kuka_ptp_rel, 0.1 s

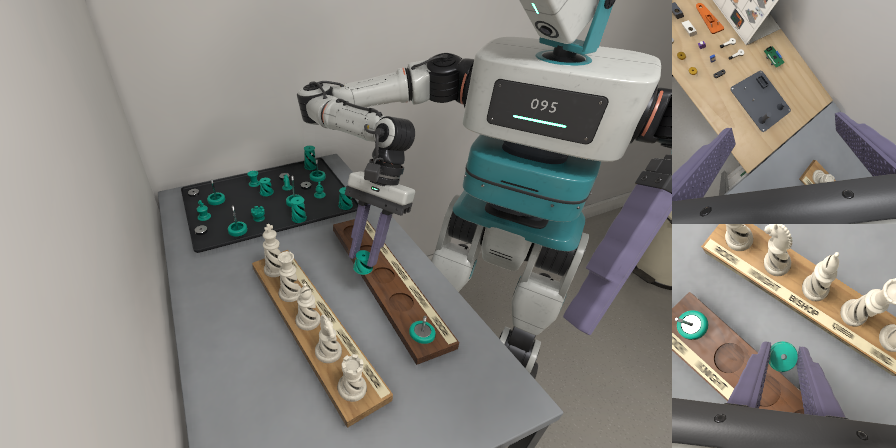R joints 72 56 -73 127 63 -90 69, 454 -221 925, 37 -2 -93, -3 -100 0, 34. L joints 116 23 -89 50 93 -80 59, 701 186 1220, 55 -14 -82, 38 -84 40, 128. Torso joints 354. Camera 1008 80 1506, -65 -44 -62, -55 84 -1

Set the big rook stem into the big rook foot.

R: PTP_REL {A1 1.00, A2 -4.42, A3 -0.51, A4 -2.23, A5 0.15, A6 -0.94, A7 0.10}
R: GRIP(0.0)
